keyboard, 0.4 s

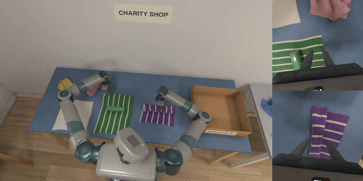R 183 1349 675, 0 100 2, -10 2 -99, 79. L -281 1343 821, 0 100 0, 11 0 99, 39. Base. Camera 2245, -1 85 53, 100 2 0

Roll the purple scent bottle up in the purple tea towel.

R> f2 w1 k1
